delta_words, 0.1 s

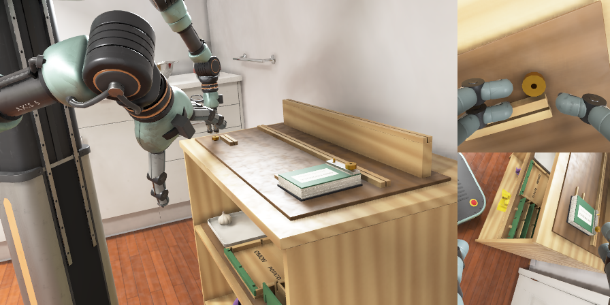R -79 180 611, 15 70 70, 58 -64 51, 126, tips 0 -75 146, 12 74 147, -12 74 147. L -85 348 1482, 0 100 0, 7 0 100, 37, tips 0 28 129, 12 -26 130, -12 -26 130. Base. Camera 390, -3 28 96, 100 10 0

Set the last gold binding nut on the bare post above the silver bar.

R right 0 tipaway 0 L down 5 close 1t500500500i500500500m500500500 B500500500
